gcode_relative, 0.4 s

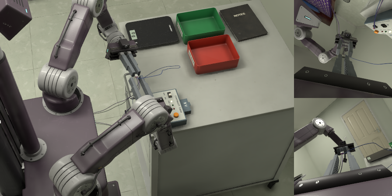R 334 212 830, -18 96 24, 93 24 -27, 30. L 335 236 850, 21 -98 0, 94 20 -26, 10. Camera 142 -792 2083, 13 59 -80, 97 -23 -1

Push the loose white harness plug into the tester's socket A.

T1 G91 G1 X0.0 Y1.0 Z1.5 A-0.1 B0.0 C-0.2 S21.2
T2 G91 G1 X0.0 Y0.0 Z0.0 A0.0 B0.0 C0.0 S0.0
